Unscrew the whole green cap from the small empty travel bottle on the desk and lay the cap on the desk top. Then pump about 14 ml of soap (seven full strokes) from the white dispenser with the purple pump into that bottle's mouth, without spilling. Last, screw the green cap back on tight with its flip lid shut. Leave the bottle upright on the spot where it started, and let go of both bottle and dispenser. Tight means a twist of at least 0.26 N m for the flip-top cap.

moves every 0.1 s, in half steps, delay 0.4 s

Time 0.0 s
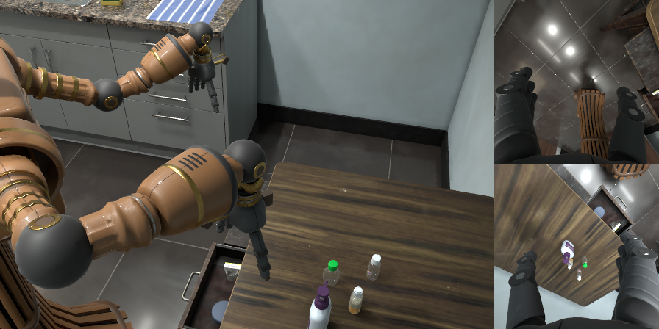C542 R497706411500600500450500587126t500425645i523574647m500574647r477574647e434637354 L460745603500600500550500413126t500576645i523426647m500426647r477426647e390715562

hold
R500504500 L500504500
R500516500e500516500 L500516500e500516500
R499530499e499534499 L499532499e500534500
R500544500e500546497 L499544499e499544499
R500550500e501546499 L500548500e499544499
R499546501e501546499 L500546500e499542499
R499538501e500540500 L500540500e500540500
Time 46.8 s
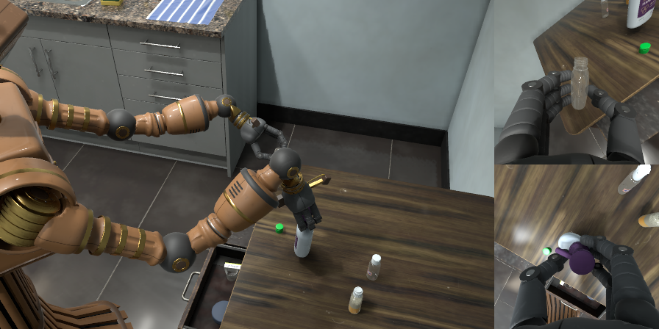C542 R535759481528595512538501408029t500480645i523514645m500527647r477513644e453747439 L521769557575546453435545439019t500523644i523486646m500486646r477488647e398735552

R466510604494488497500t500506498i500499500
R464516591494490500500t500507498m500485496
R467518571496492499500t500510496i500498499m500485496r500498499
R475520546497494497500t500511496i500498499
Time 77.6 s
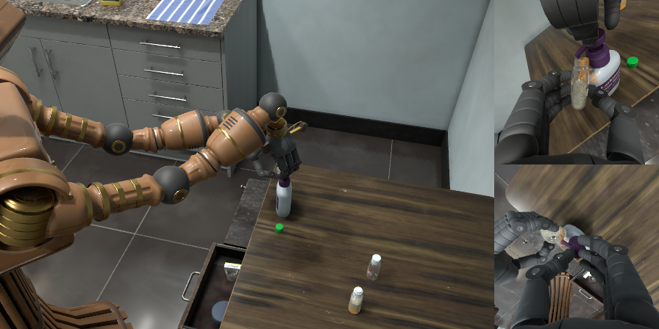C542 R523756524517599502557492419004t500489644i523511647m500511645r477511647e448725475 L522772540575547453434545440019t500523644i523486646m500486646r477488647e398741541

R499486499t500498501 L501498499
R500496497m500503502
R501504499t500500499m500501500
R500512500t500501499m500500499
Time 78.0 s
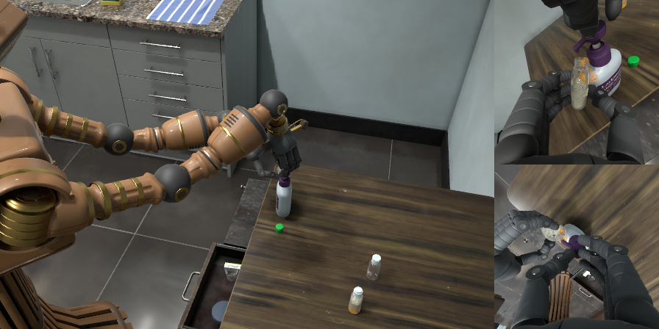C542 R524754525516599501557492419005t500488645i523511647m500510646r477511647e449723475 L523772540575547452434545440019t500523644i523486646m500486646r477488647e398741541

R499520499m500500499
R497528500
R499532501
R500536500m500499500
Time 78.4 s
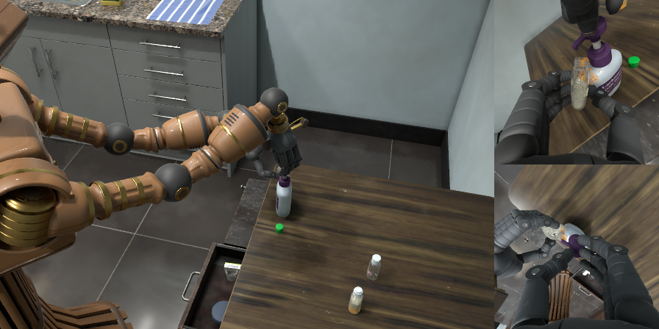C542 R524753524516599501557492419007t500487645i523511647m500512648r477511647e449723475 L523772540575547452434545440019t500523644i523486646m500486646r477488647e398741541

R500532500
Rm500499501
R500518500
R500504500t500499501m500498502
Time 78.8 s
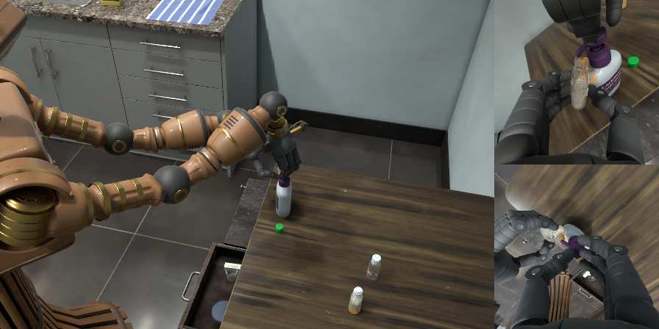C542 R524756524516599501557492419007t500488645i523511647m500512646r477511647e449724475 L523772540575547452434545440019t500523644i523486646m500486646r477488647e398741541

R500490500
R497480500
R499486501 L500500500
R500496500 L500500500
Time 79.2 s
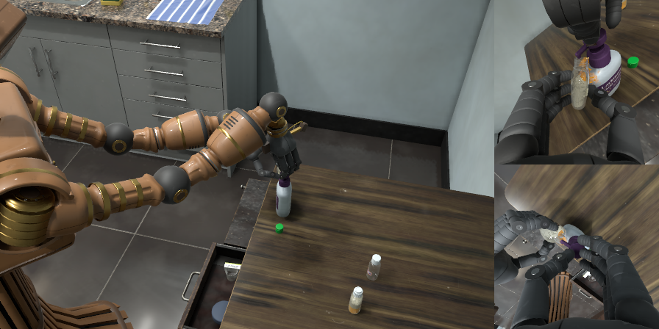C542 R524756524516599501557492418007t500488644i523511647m500512646r477511647e449725475 L523772540575547452434545440019t500523644i523486646m500486646r477488647e398741541

R501498499
Rm500500499
Rm500501499 L500498500
Rt500501500 L500500500
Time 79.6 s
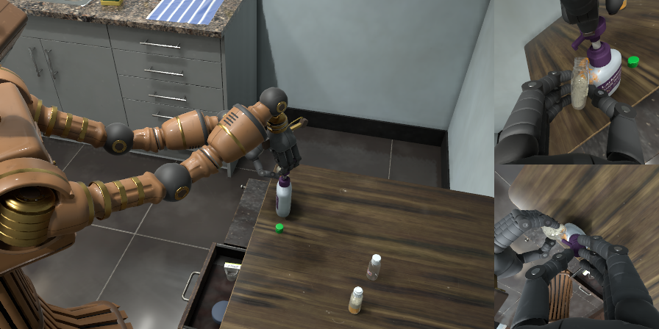C542 R523753525515599501557492419006t500487645i523511647m500511648r477511647e449723475 L523773540575547452434545440019t500523644i523486646m500486646r477488647e398741541

L499500501
hold
hold
hold
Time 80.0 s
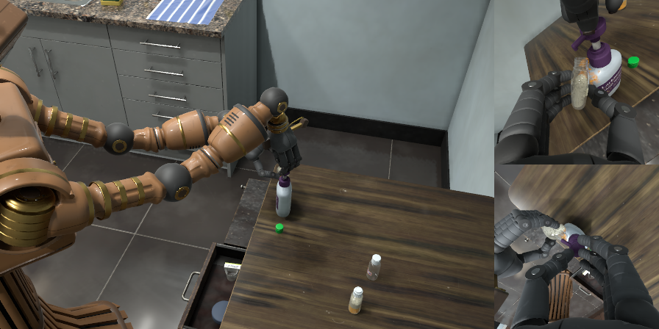C542 R524753524515599501557492419006t500487645i523511647m500510647r477511647e449723475 L523772540575547452434545440019t500523644i523486646m500486646r477488647e398740541

R499496501t500492500i500508500m500508500r500508500 L499500504
R499492501501500499500t500484500i500516500m500516500r500517500 L499500513
R500488500504502496500t500476500i500523500m500520500r500519500 L499500521
R500488500507502490500t500475500i500522500m500523500r500522500 L496500530
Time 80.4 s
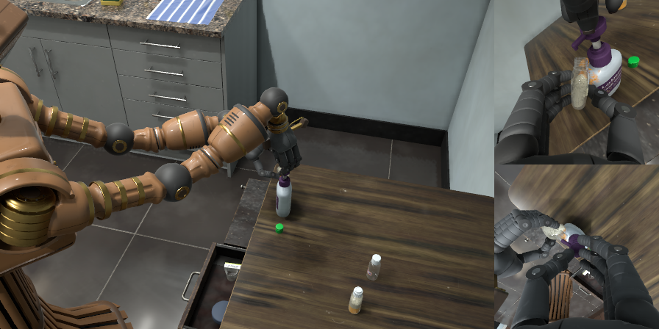C542 R524753524515599501557492419006t500488645i523511647m500511647r477511647e449723475 L523772540575547452434545440019t500523644i523486646m500486646r477488647e398741541

R499490499511504486500i500517500m500517500r500518500 L495494542
R496492496513506484500m500511500 L493490552500498500500
R496494493511504486500 L493486547
R496496493508504489500 L493488535
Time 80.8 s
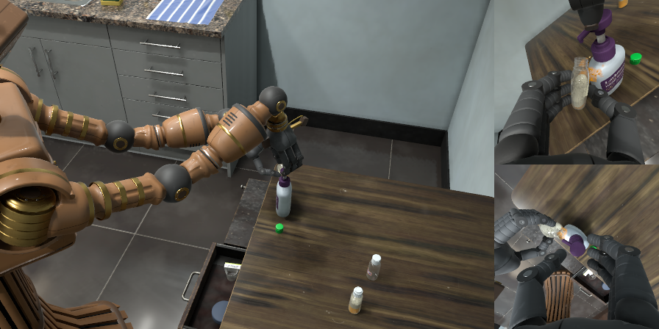C542 R524751525518598503557492418040t500471646i523529647m500528647r477527647e449723475 L523773544575547452434545440019t500523644i523486646m500486646r477488647e398740543

L499492518
L500496506
hold
hold
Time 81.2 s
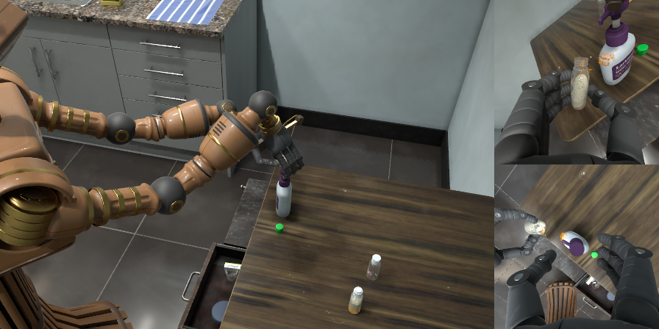C542 R523749524529595511553494416066t500457645i523541647m500542647r477542647e445733474 L522771554575547453434545439019t500523644i523486646m500486646r477488647e398737549

hold
hold
hold
L499498499
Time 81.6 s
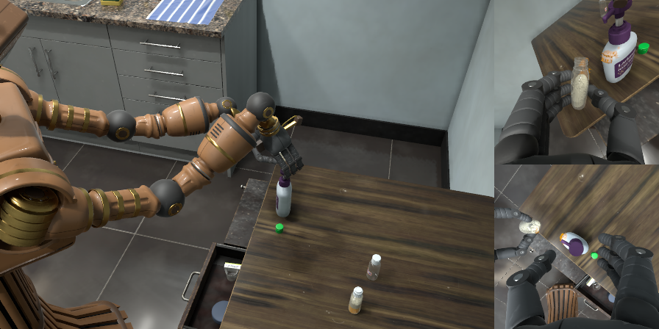C542 R523749524530595511552494415067t500457645i523541647m500542647r477542647e444735473 L522770555575547453434545439019t500523644i523486646m500486646r477488647e399736551

hold
hold
R499498499
hold
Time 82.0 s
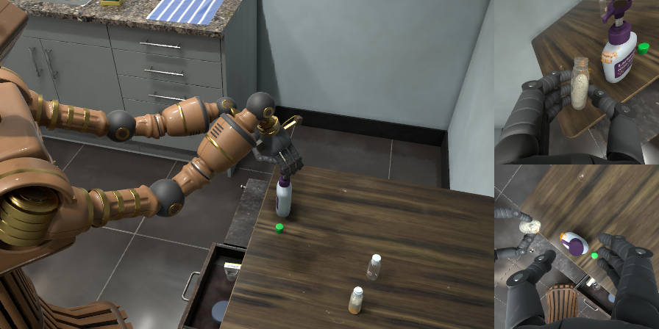C542 R523749524530595511552494415067t500457645i523541647m500542647r477542647e444735473 L522770555575547453434545439019t500523644i523486646m500486646r477488647e399736551

R499502499
R500508500
R501516501
R501530501
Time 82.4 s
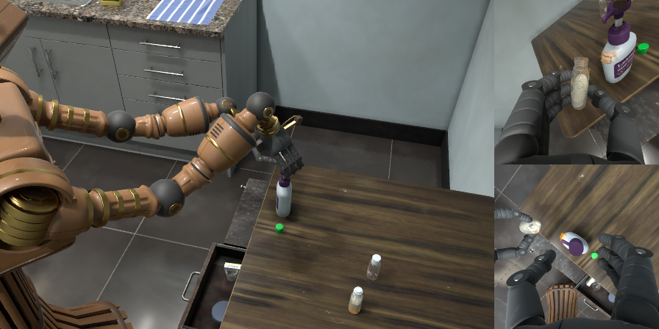C542 R523749524530595511552494415067t500457645i523541647m500542647r477542647e444735473 L521770555575547453434545439019t500523644i523486646m500486646r477488647e398736550

R500540500t500506500i500494500m500494500r500494500
R500546500t500503500i500498500m500498500r500498500
R500548500t500510498i500495499m500495499r500495499
R497544500t500504500i500495500m500495500r500495500
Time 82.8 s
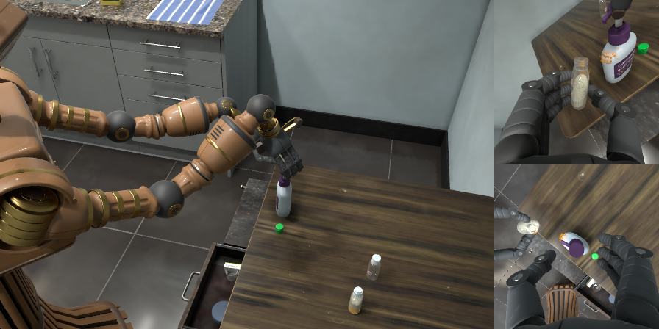C542 R523752524530595511552494415067t500457645i523541647m500542647r477542647e443736473 L521770555575547453434545439019t500523644i523486646m500486646r477488647e398736550

R497534500t500505500i500495500m500495500r500495500
R500524500501498499500t500503500i500495500m500495500r500495500
R500514500t500509500i500491500m500490500r500490500
R499506499500500500500t500512500i500488500m500488500r500488500
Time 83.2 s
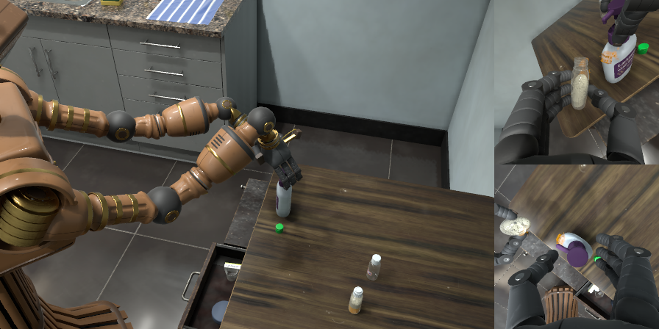C542 R523763524530595511552494415057t500463645i523537646m500538646r477538647e441740472 L521770555575547453434545439019t500523644i523486646m500486646r477488647e398736550

Rt500512500i500488500m500488500r500488500
Rt500506498i500497499m500497499r500497499
Rt500514495i500494498m500493498r500493498
Rt500524489i500490496m500487495r500488495
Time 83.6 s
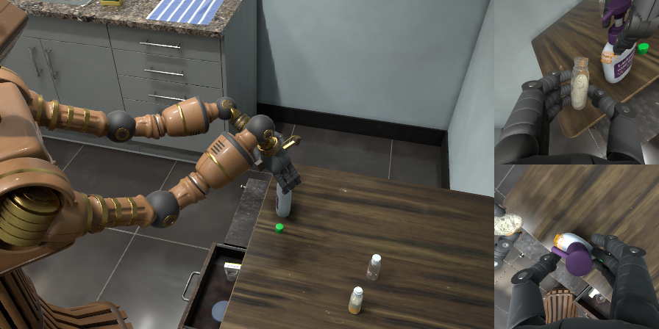C542 R523768524530594512553494415042t500469645i523529647m500529647r477529647e440743471 L521770555575547453434545439019t500523644i523486646m500486646r477488647e398736550

Rt500527487i500487496m500483494r500486495
Rt500527488i500489497m500478493r500486496
R499498499i500490497m500475492r500493499
Ri500488496m500472491r500500502 L500498500
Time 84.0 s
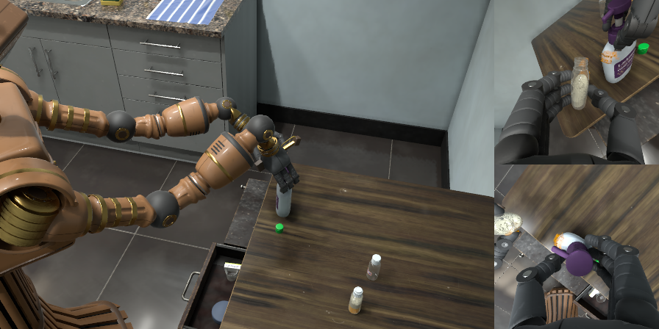C542 R523768524530595512553494415030t500477644i523520645m500525647r477522646e440743471 L521770555575547453434545439019t500523644i523486646m500486646r477488647e398736550

R500500503i500487496m500470490r500503503 L499500501
Rt500523490m500471490r500504503 L499500501
R500496500
R500488500t500521491i500489496m500473491r500507503
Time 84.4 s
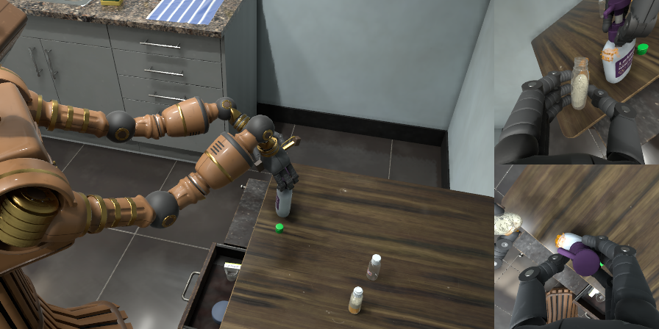C542 R523767523530595512553494415028t500482642i523517645m500528647r477509642e440743471 L521770555575547453434545439019t500523644i523486646m500486646r477488647e398736550

R500480500t500519492i500491497m500478494r500507503
R500474497t500517493i500492497m500479494 L500498497
R497472497t500515494i500493497m500476492
R499482499t500514495i500494498
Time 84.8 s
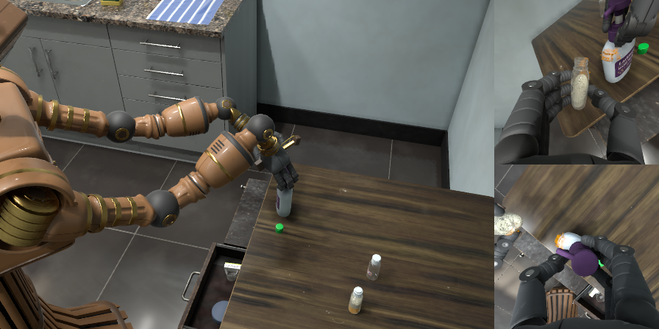C542 R523767524530595511553493415028t500482643i523516645m500527647r477510643e440742471 L521770555575547453434545439019t500523644i523486646m500486646r477488647e398736550

Rt500513495m500477493
Ri500495498m500478493
Rt500513495i500496498m500480493r500502500
Rt500512495
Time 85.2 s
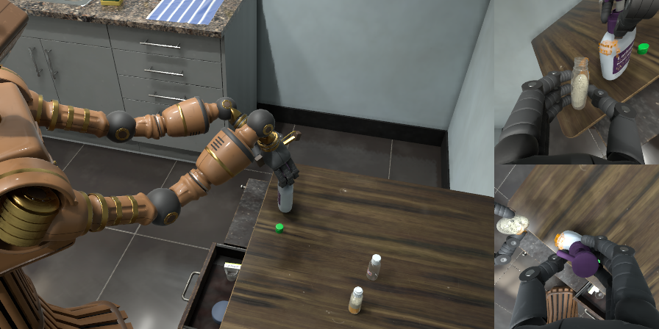C542 R523762524530595512553494415028t500481644i523516645m500527648r477514645e441741471 L521770555575547453434545439019t500523644i523486646m500486646r477488647e398736550

Rr500502501
Rt500514494i500495498m500480493r500500501
Rt500517493i500494498m500479493r500498500
Rt500518493r500497499
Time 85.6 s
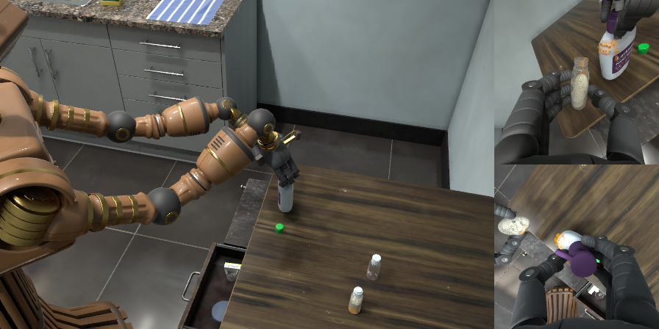C542 R523763524530595512553494415029t500480644i523516645m500527647r477515645e441741472 L522770555575547453434545439019t500523644i523486646m500486646r477488647e398736550

Rt500519493i500493498m500478493r500497499
hold
R503496491503502500500
R511494480t500517494i500494499r500501501
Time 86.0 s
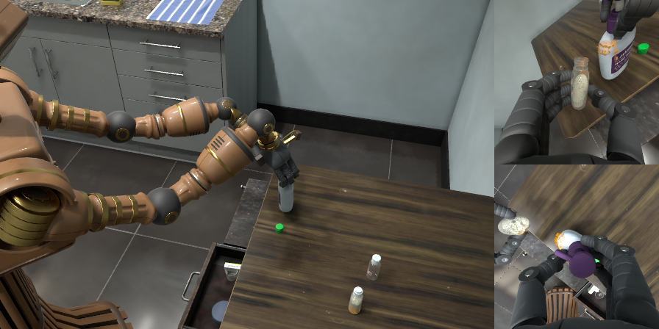C542 R523763524530595512553494415029t500480644i523515644m500526647r477516646e441741472 L522770555575547453434545439019t500523644i523486646m500486646r477488647e398736550

R521490459504506499500t500515494i500495499m500479493r500502501
R532486436507510499500t500514495m500481494
R536488418507510499500t500513495i500496498m500484495r500503501
R534488405507510499500t500512496i500497499r500503501
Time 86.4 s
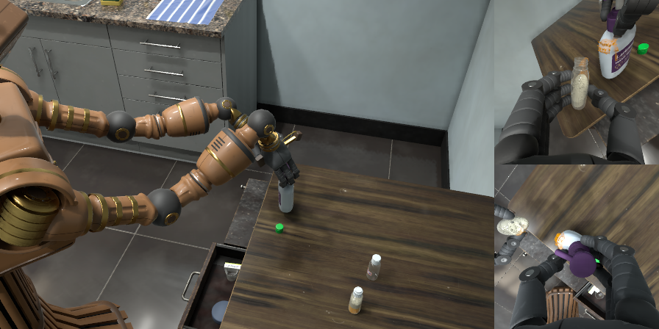C542 R524762523530595512552494415028t500480644i523515644m500526647r477514645e441741471 L521770555575547453434545439019t500523644i523486646m500486646r477488647e398736550

R529492396504510501500t500511496m500483495
R522496392501510504500m500481494
R514500391500510506500t500510496i500497499
R513502392500510506500 L500498500
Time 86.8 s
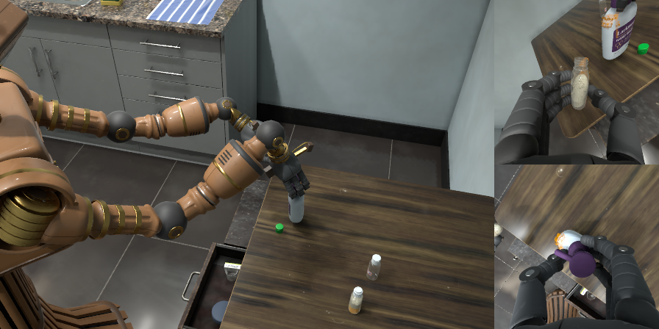C542 R531760507532594515546498411029t500480644i523515645m500526647r477515646e446744462 L522770555575547453434545439019t500523644i523486646m500486646r477488647e398736550

R512504391499510507500 L500498500
R507502390497508506500t500512496
R505500390497508503500t500514495i500496499m500481494r500499500 L499498499
R506500388496508501500
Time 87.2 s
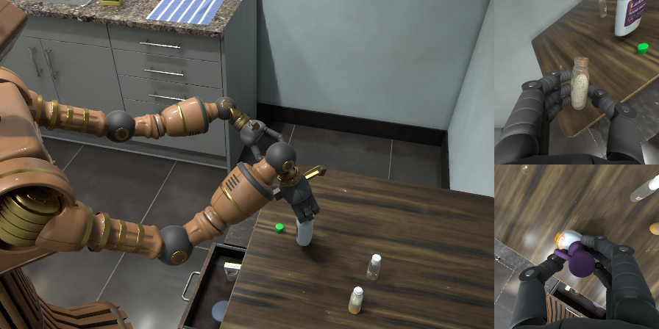C542 R536760484530594514539501408029t500479645i523515645m500526647r477517646e451747445 L521770555575547453434545439019t500523644i523486646m500486646r477488647e398736550

R509502388496508499500
R509502388497508497500 L499500501500498500500
R506502391497506497500
R506502394494506497500t500513496i500497499
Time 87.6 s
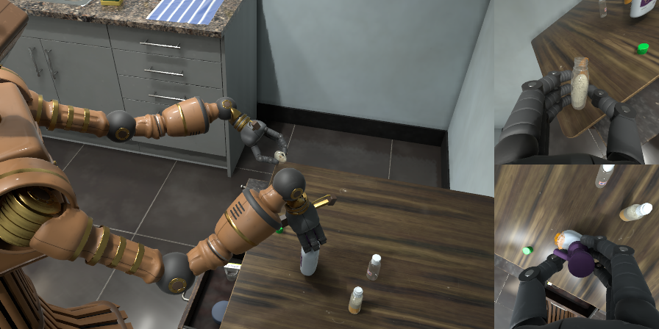C542 R538761462528595511534501406029t500479645i523515645m500525647r477517646e454749425 L521770555575547453434545439019t500523644i523486646m500486646r477488647e398736550

R503504405494506497500
R501510425497506497500t500512496i500498499m500482494r500501500
R499514449497504497500
R500516472t500512496m500483495
